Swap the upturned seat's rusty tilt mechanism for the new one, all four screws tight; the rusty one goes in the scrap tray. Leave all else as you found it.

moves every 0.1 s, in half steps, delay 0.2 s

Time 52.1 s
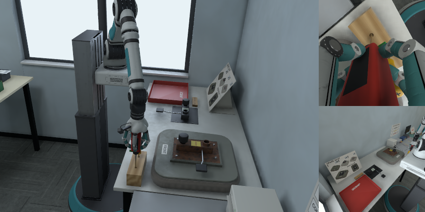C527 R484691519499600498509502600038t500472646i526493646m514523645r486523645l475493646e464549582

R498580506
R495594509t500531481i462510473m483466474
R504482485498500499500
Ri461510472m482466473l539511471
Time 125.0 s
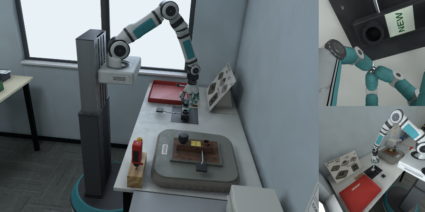C527 R564710678500600499598500522008t500487632i606466635m507510632r493509632l392464633e516558663

R525512603500484500500
R525512603500484500500
R527512604503486500500
R525514603503486500500
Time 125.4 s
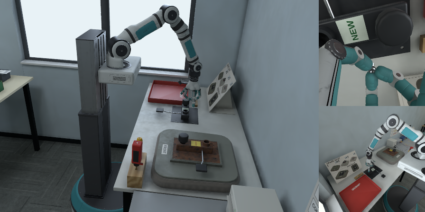C527 R570714700500600499595501532008t500487632i606466635m507510632r493509632l392464633e517565676

R525516603501486498500
R525518603501488498500
R525518603501488498500
R525520600501490498500
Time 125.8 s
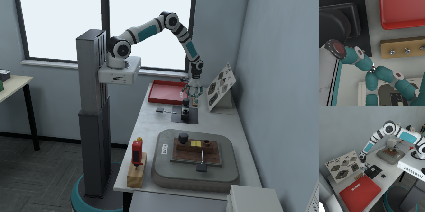C527 R576717723500600499591500542008t500487632i606466635m507510632r493509632l392464633e518576687

R524524599503490500500
R523528593503492500500
R517528572501494498500
R512526547501496498500
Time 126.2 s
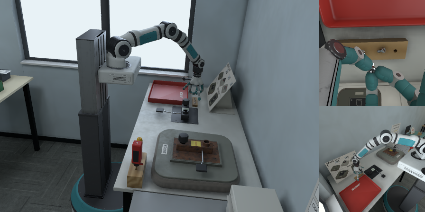C527 R581723745499600500587501549008t500487632i606466635m507510632r493509632l392464633e518592697

R505514522m499500500r502500500
R500504506
hold
Rr501499499
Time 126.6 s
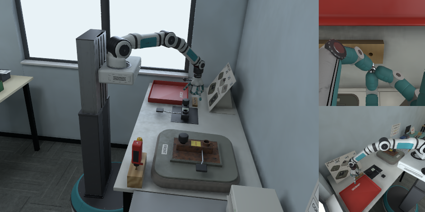C527 R584727754500600500586500551009t500487632i606466635m507510632r493510632l392464633e517607701

hold
hold
R497496495
Rm499499499
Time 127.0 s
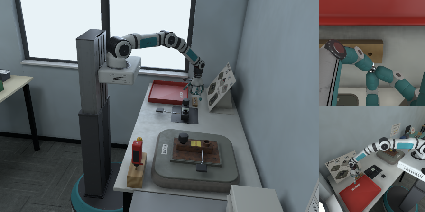C527 R584728754500600500586500551008t500487632i606466635m507510632r494510632l392464633e517607701

hold
hold
R497510495
R495522493
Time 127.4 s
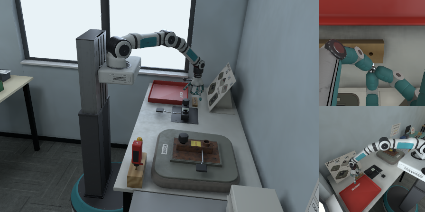C527 R584727754500600500586500551008t500487632i606466635m507510632r494510632l392464633e517607701

R497524495
R498516499
R498510499
R497504497
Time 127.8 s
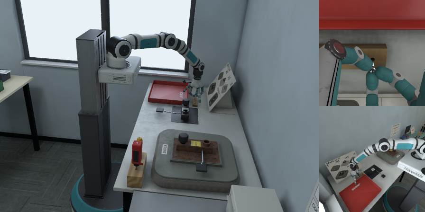C527 R583732753500600500586500551008t500487632i606466635m507510632r494510632l392464633e517610701

hold
hold
hold
R497500500
R497502500
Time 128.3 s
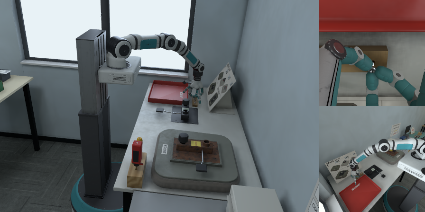C527 R583733753500600500586500551008t500487632i606466635m507510632r494510632l392464633e517611701

R497502500
R498502499
R498502499
hold
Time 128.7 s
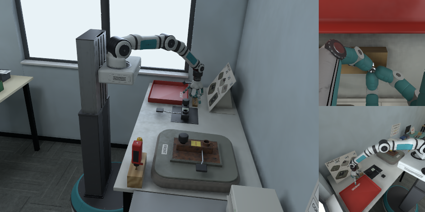C527 R583734753500600500586500551008t500487632i606466635m507510632r494510632l392464633e517612701

R497500497
hold
hold
hold
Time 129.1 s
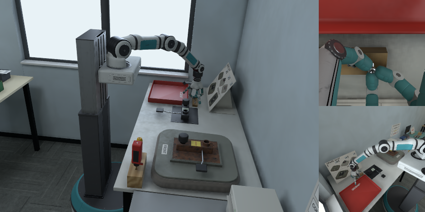C527 R583735753500600500586500551008t500487632i606466635m507510632r494509632l392464633e517613701

R498496499
hold
R500496497
R501496496
hold
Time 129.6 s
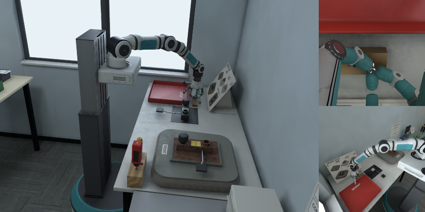C527 R583735753500600500586500551008t500487632i606466635m507510632r494509632l392464633e517613701

hold
R497496497
hold
hold
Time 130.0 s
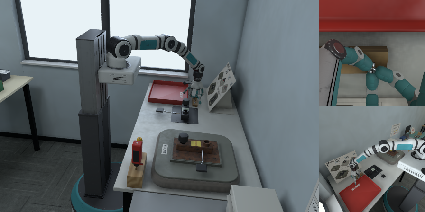C527 R584734753500600500586500551008t500487632i606466635m507510632r494509632l392464633e517614701

hold
R497498497
hold
R497500497
R497502497
R497502497
R498500499
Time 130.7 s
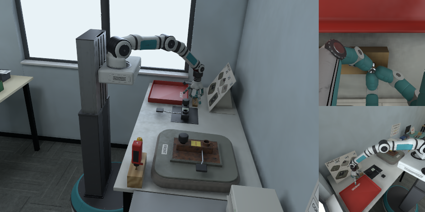C527 R584735753500600500586500551008t500487632i606466635m507510632r494509632l392464633e517613701

hold
hold
hold
Rm500499500r500499500
Rm500499500r500499500
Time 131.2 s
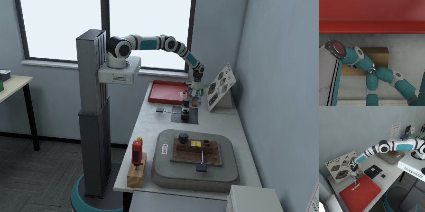C527 R584735753500600500586500551008t500487632i606466635m507510632r494509632l392464633e517614701

Rt500499500m500501500r500501500
Rm500501500r500501500
Rt500498500m501502500r499502500
Rt500498500
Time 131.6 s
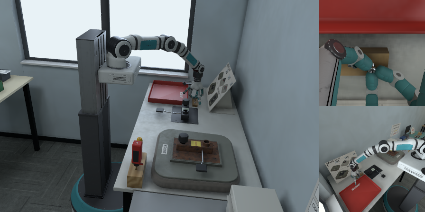C527 R584735753500600500586500551009t500487632i606466635m508510633r493510633l392464633e517614701

Rt500496500i502499498m502503500r497504500l499500499
Ri505498496l497499497
Ri506498496l496499497
Ri505498496
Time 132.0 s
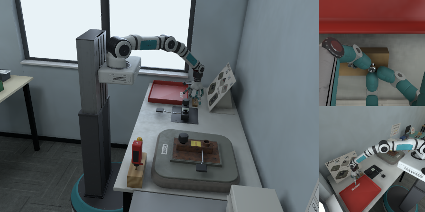C527 R584735753500600500586500551015t500484632i606466634m509513632r491512632l392464633e517614701

R497494497l498500498
R497490497l499500499
R497484497i502499498
R498480499l496499497
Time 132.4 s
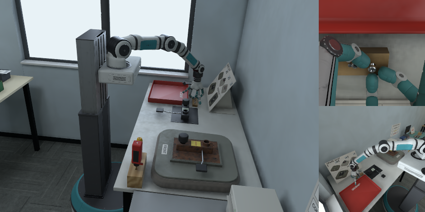C527 R584735753500600500586500551019t500482632i611464631m510514633r490514633l389464631e517614701

R498472496
R496466492l498499498
R496462486
R494462479
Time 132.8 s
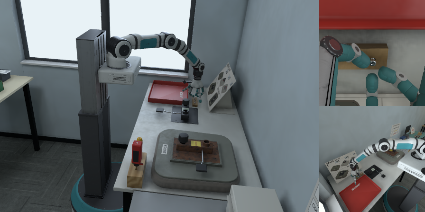C527 R583731753500600500586500551019t500482632i613463629m510514633r490514633l387464629e517610701

R496470480
R496484489
hold
hold
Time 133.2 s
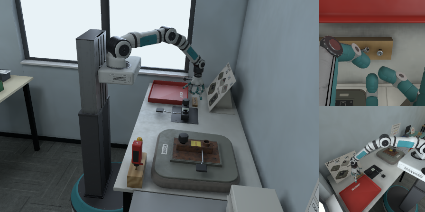C527 R583724749500600500586500551019t500482632i613463629m510514633r490514633l387463629e518600699

R498498499
Rt500497503m502503502r498502502
Rt500482513m510514511r489515512
Rt500459518m526536518r474536518
Rt500443512m535548513r465548512
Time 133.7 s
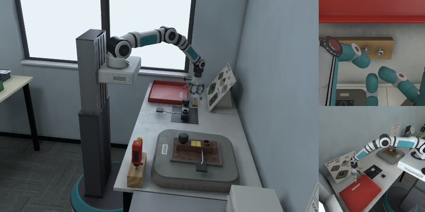C527 R583724749500600500586500551020t500482633i613463629m510514633r490515633l387463629e518600699

Rt500450502m532544503r468543502
Rt500467496m520528496r480527496
hold
hold
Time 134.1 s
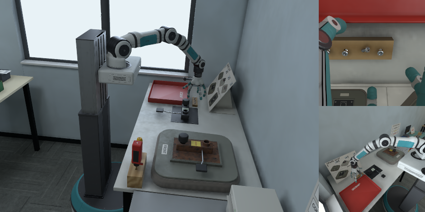C527 R583724749500600500586500551132t500425650i613463629m544560651r457560650l387463629e518600699

hold
R496478483500496500500t500505500m500499499r501499499
R494458464500494500500t500511500m497496500r503496500
R492446435500492500500t500513500m495494500r505494500
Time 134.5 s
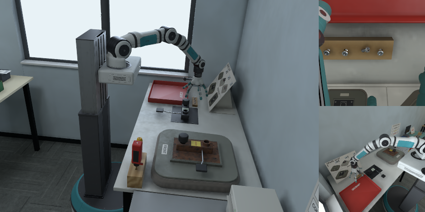C527 R583724749500600500586500551158t500410647i613463629m552572647r448572647l387463629e518600699

R487450410500490500500t500510500m494492500r506492500
R485454398500488500500t500506500m494492500r506492500
R484460395500488500500t500504500m494491500r506492500
R484466392499486502500t500504500m494491500r506492500
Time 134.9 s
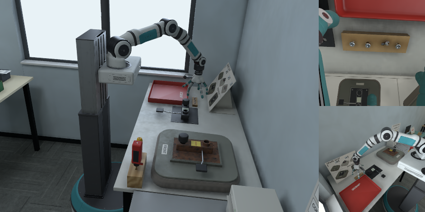C527 R582715737500600500583500556142t500424647i613463629m547566647r453565647l387463629e518585693

R484470392499484502500t500505500m494491500r507491500
R484472392497484500500t500506500m494491500r507491500
R485472391498482499500t500507500m494491500r506491500
R484474389500482500500t500507500m493491500r506491500
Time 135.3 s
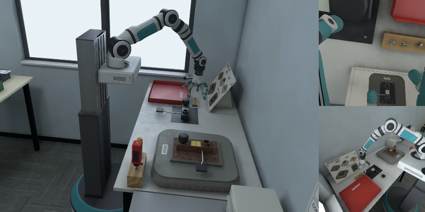C527 R579708714500600501577499564121t500430647i613463629m540555647r460555647l387463629e517570682

R484476389499482502500t500507500m493491500r506491500
R484478389499480502500t500507500m497496500r503496500
R485478391500480500500t500508500m497496500r503496500
R484480389500480500500t500508500
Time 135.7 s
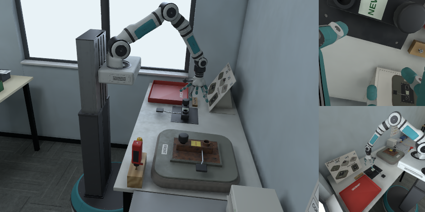C527 R576703691500600501567499574098t500438647i613463629m532544647r468545647l387463629e516560670

R484480389497480500500t500505500
R483482391497480500500t500501500
R483482391500480500500t500502500
R484484389500480500500
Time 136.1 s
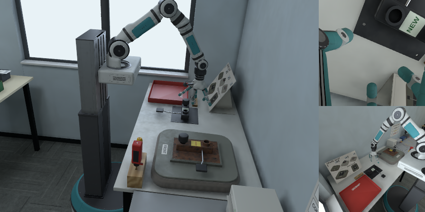C527 R573699667500600501555499583087t500447647i613463629m530541647r470541647l387463629e513553657

R485484388498480499500
R484486389497478500500
R485486391499478502500
R484488389500480500500
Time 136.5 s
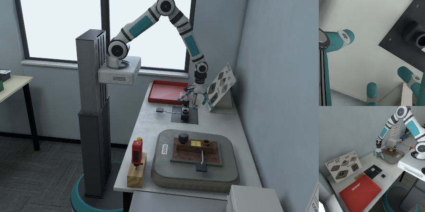C527 R570696644500600501542499591085t500449647i613463629m530541647r470541647l387463629e511550645

R485490388498482499500
R482490388498482499500
R484490389499480502500
R485492388499482502500
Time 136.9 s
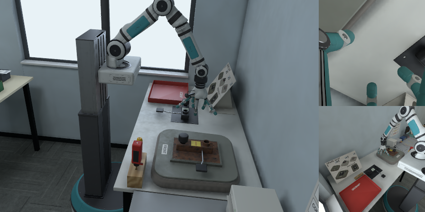C527 R567693620500600501527499596085t500449647i613463629m530541647r470541647l387463629e508548633

R484494389498482499500
R484496389498484499500
R484498389499484502500
R484502389499486502500
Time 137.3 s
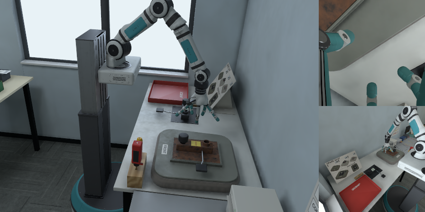C527 R564692596500600501513499599085t500449647i613463629m530541647r470541647l387463629e505550621

R485506391498486499500
R484512392498488499500
R485518400498490499500
R487528426500492500500
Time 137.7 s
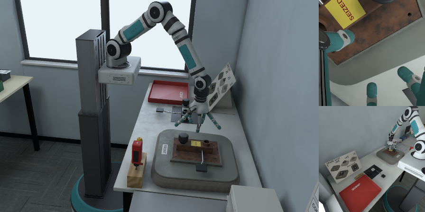C527 R561693572500600501502499600085t500449647i613463629m530541647r470541647l387463629e504554609

R492530454497494500500
R496520480
hold
R499498502
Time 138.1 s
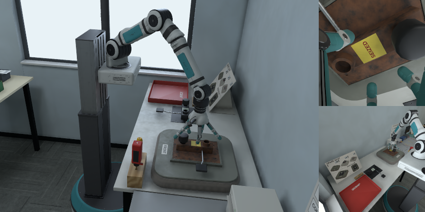C527 R559698556500600501496499600085t500449647i613463629m530541647r470541647l387463629e504562600

R499496502500500500500
R499498502
hold
hold
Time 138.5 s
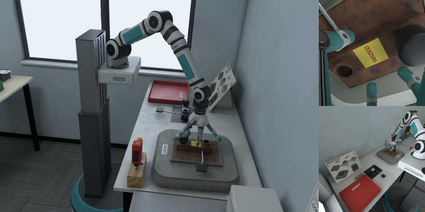C527 R559699555500600500495500600085t500449647i613463629m530541647r470541647l387463629e504563599

hold
hold
R499498504
hold
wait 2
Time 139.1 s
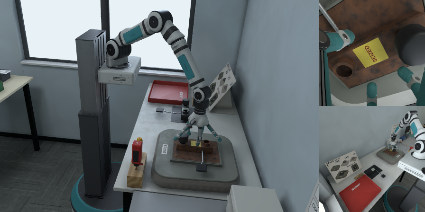C527 R559699555500600500495500600085t500449647i613463629m530541647r470541647l387463629e504563599

R497522500
R497546500
R497558500
R499550502
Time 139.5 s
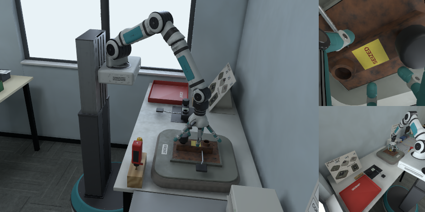C527 R559703555500600500495499600085t500449647i613463629m530541647r470541647l387463629e505564599

R497530503
hold
hold
hold
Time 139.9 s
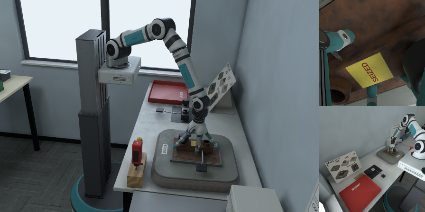C527 R559711555500600501495499600085t500449647i613463629m529541647r470541647l387463629e508571597

Rt500502500m499498500r501498500
Rt500506500m497495500r503496500
R497498500r503496500
Rt500506500m500500499r503496500
Rt500506500r503495500
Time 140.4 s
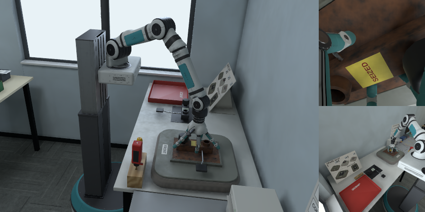C527 R559711555500600501495499600080t500453647i613463629m528539647r472539647l387463629e508570597

Rt500506500r503495500
Rt500506500m500499500r503495500
Rt500506499m501500500r504496499
Rt500506499r501499499
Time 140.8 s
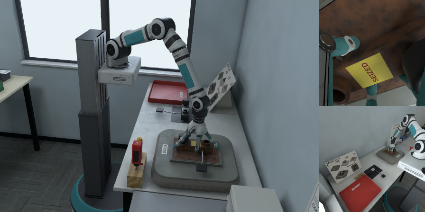C527 R559711555500600500495500600071t500460647i613463629m529541646r475533647l387463629e508570597

Rt500506500
hold
Rt500504500
Rt500505498i499501501m497495500r503495499l501501501
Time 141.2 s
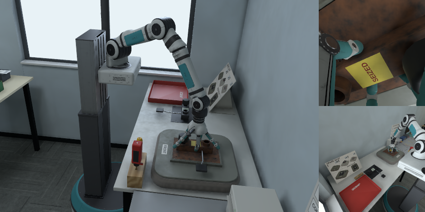C527 R559711555500600500495500600066t500467647i613463629m529541646r476533646l387463629e508570597

R499498502t500517491i497501503m489485496r511485494l503501503
Rt500528484i494502505m483476491r517477489l506502505
Rt500530482i494502505m483475490r517475487l506502505
R499496502498500499500t500531482i494502505m488475491r517474487l506502505
Ri494502505m491476492l506502505
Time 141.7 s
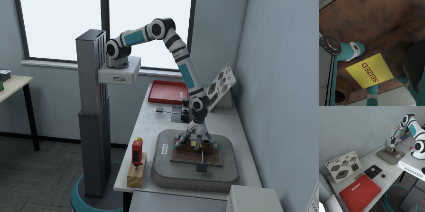C527 R559712555500600501496499600058t500470646i609465633m522538645r479531646l391465633e508571597

Ri494502505r515474487l506502505
Ri494502504m492476492l506502504
Ri495502504l505502504
R497494500
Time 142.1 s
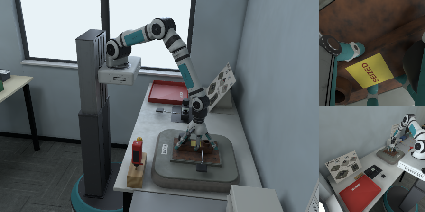C527 R559712555500600500496500600058t500470646i603466638m522537645r479531646l398467638e508570597

R499484502i496502503m493475492r514473487l504501503
R498472506i499501500l502500501
R496456520m494474491r513472486
R493448542i500501500
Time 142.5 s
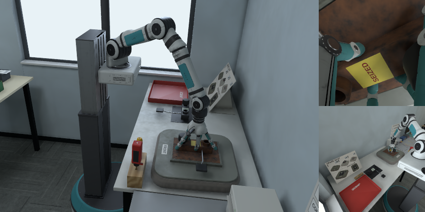C527 R559711555500600500496500600058t500470646i599467641m522537646r479531646l399467639e508570597

R492444572500500500500i495502503r512472486
R489454596
R488466610
R485474613
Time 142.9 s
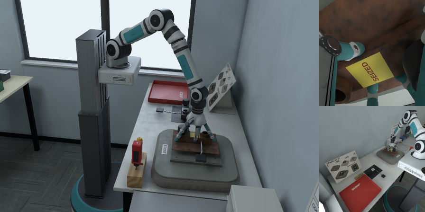C527 R558702566501600500496500600058t500470646i597468641m523537646r479531646l399467639e506561602

R485478613t499532481i497502502m495474491r511471486
R485482613
R487484615
R488484613
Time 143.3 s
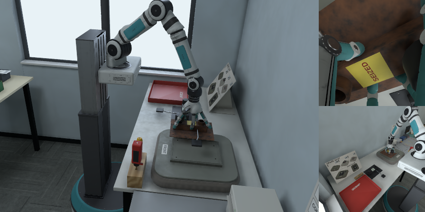C527 R555699590501600500496500600058t500470646i594468643m523537646r479531646l399467639e504552615

R485486613t499532481m496474492r510471486
R485488613
R485490613502500501500
R486490612t499532480m497474491r509471486
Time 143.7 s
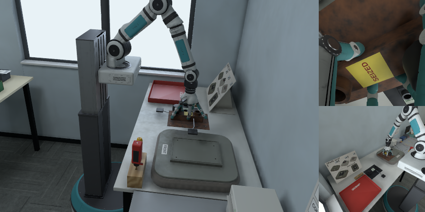C527 R552697615500600500496500600058t500470646i594468643m523537646r479531646l399467639e504546628

R486490612
R486492612t499532480m498474492
R484494612
R486494612
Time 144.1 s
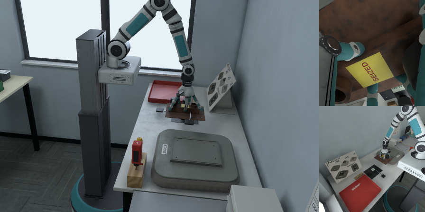C527 R550697639500600500496500600058t500470646i593468643m523536646r479531646l399467639e504543641

R486494612t499532481m499474492r508470486
R486494612
R486494612
R488496610
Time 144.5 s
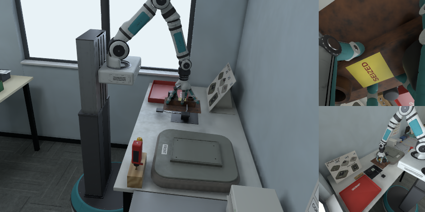C527 R547698664500600500496500600058t500470646i593468643m523536646r479531646l399467639e503543654

R486498609503500503500t499532481m501474492r507470486
R486498612
R486496612
R486498612
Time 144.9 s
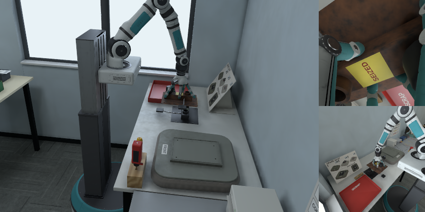C527 R544699688500600501496499600058t500470646i593468643m523536646r479531646l399467639e502545668

R488498610
R488500610t499531481m502474492r506470486
R489500612
R486500612
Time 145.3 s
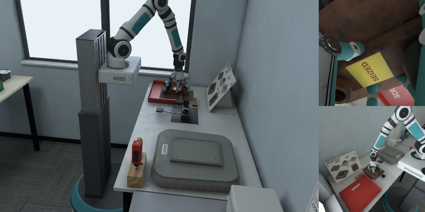C527 R541700712499600501496499600058t500469646i593468643m524536646r479531646l399467639e500549681

R486502612t499532481m503474492
R488502610
R488504610t499531482m504474493r505469486
R488504610
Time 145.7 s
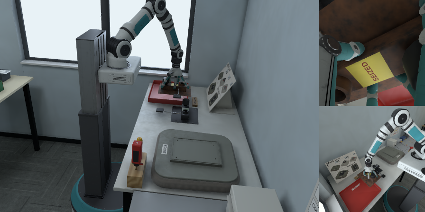C527 R538703736499600501496499600058t500469646i593468643m524536646r479530646l399467639e497555693

R486506609
R486508609t499532481m504474493
R486512609
R487514607503502500500
